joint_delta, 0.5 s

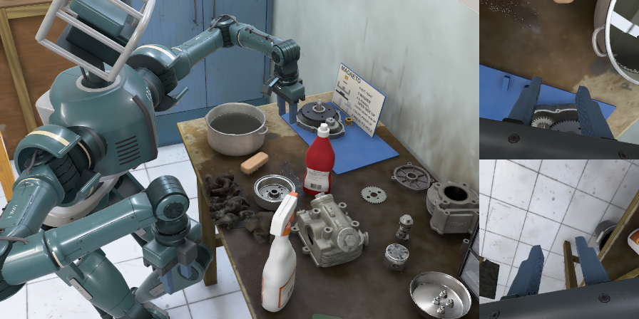R joints 111 69 -92 114 -77 102 -119, 388 -315 178, 1 0 -100, 25 97 0, 40. L joints 101 81 -90 117 91 -100 91, 378 389 130, 5 9 -100, -82 57 1, 42. Torso joints 254. Base. Camera 762 -902 1001, -30 73 -61, 92 38 0

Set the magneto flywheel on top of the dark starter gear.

L499335480544574551643500 B500500500
